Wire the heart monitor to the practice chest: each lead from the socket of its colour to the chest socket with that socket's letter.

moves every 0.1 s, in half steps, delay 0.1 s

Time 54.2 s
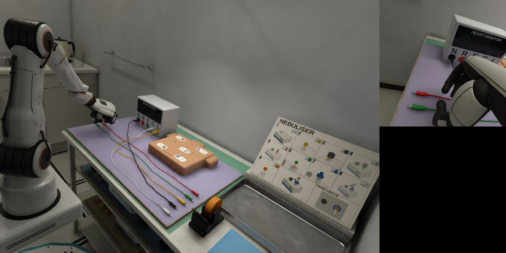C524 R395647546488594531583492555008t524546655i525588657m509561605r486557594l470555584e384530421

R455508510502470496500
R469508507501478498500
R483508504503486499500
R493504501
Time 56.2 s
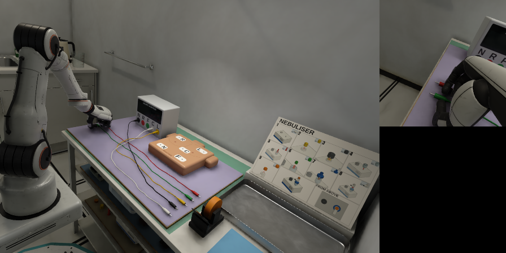C524 R387658552484594529569489572007t525546654i525587657m509561605r486557594l470555584e383533430

Rt500503500i500497500
Rt500505500i501495500
hold
Ri500495500
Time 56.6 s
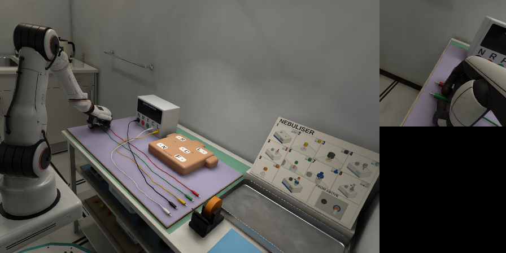C524 R387658552484594529569489572002t525549654i526584656m509561605r486557594l470555584e383533430

Rt500502500i500496500
Rt500502500i500496500
Rt500503500i501496500
Rt499504500i500496500
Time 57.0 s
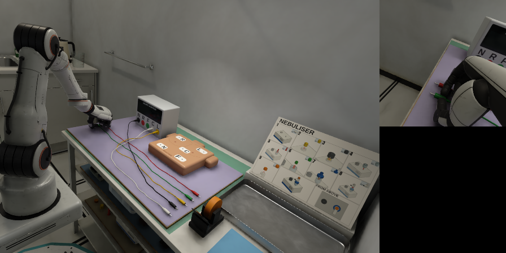C524 R387658552485594529569489572000t525551655i526579656m509561605r486557594l470555584e383533430

Rt500500499i499500500
Rt500502498i500498498m500500497r500501497l500501498
Rm500499495r500500496l501500496
Rt501503499i501497499r500500496l501500496
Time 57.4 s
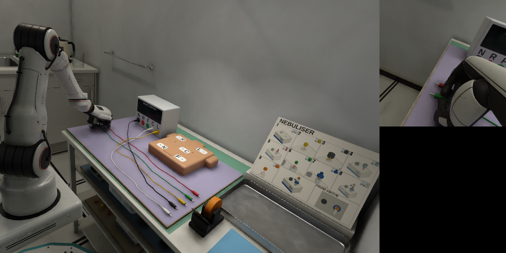C524 R387658552484594529569489572000t524552654i526579656m509561604r486557592l470556583e383533430

Rm500500495r500500496l501501496
Rm500500495r500500496l500501496
Ri500497499r500500496
R499502497m500500496r500501496l500501497
